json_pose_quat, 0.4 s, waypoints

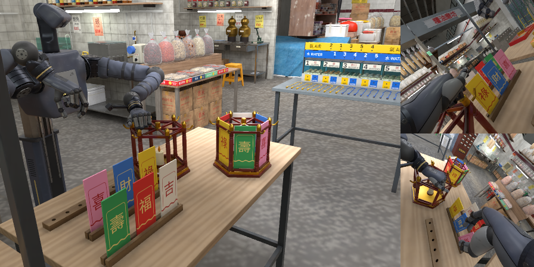R 442 -346 353, 0 0 -100, 87 49 0, 31, tips 15 24 124, 23 70 125, 6 70 126, -10 40 66, -21 40 59. L 543 -111 202, 40 -40 -82, -57 59 -57, 0, tips 55 -100 78, 23 -47 57, 5 -45 53, -12 -42 46, -29 -43 47. Base. Camera 1205 -1152 652, -34 87 -34, 93 36 -1
{"right": {"position": [0.442, -0.346, 0.353], "rotation": [0.002, 0.507, 0.862, 0.000], "gripper": 0.031, "thumb": [0.015, 0.024, 0.124], "index": [0.023, 0.070, 0.125], "middle": [0.006, 0.070, 0.126], "ring": [-0.010, 0.040, 0.066], "little": [-0.021, 0.040, 0.059]}, "left": {"position": [0.543, -0.111, 0.202], "rotation": [0.115, -0.357, 0.885, -0.274], "gripper": 0.000, "thumb": [0.055, -0.100, 0.078], "index": [0.023, -0.047, 0.057], "middle": [0.005, -0.045, 0.053], "ring": [-0.012, -0.042, 0.046], "little": [-0.029, -0.043, 0.047]}, "base": [0.000, 0.000, 0.000]}

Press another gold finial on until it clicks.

{"right": {"position": [0.445, -0.347, 0.351], "rotation": [0.000, 0.507, 0.862, -0.001], "thumb": [0.015, 0.023, 0.124], "little": [-0.021, 0.040, 0.060]}, "left": {"position": [0.544, -0.111, 0.191], "rotation": [0.110, -0.360, 0.886, -0.271], "thumb": [0.054, -0.100, 0.078], "index": [0.023, -0.048, 0.055], "middle": [0.005, -0.048, 0.052], "ring": [-0.013, -0.043, 0.046], "little": [-0.029, -0.044, 0.046]}}
